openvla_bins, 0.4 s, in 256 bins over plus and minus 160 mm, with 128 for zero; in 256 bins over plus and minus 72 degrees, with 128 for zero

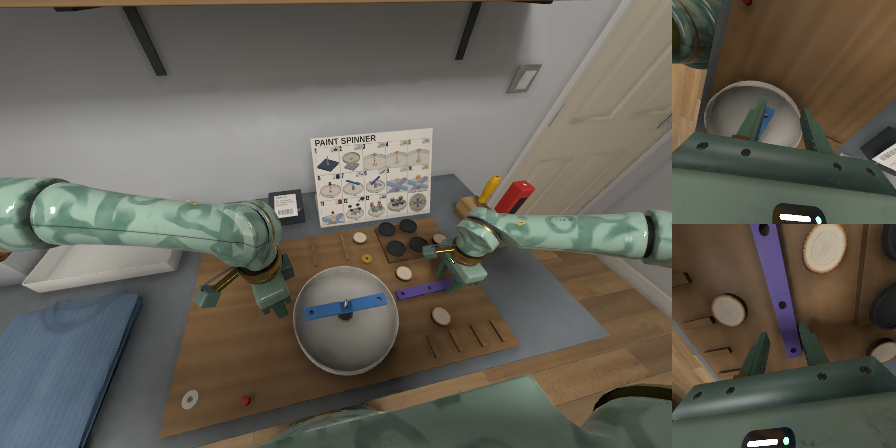R 295 154 602, 0 69 73, -21 -71 67, 42. L -118 152 450, 1 68 73, -47 -64 61, 48. Base. Head -12 47. Camera 603, 0 -68 -73

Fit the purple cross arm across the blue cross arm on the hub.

128 128 128 128 128 128 98 53 135 120 128 115 114 112 128 128 128 128 128
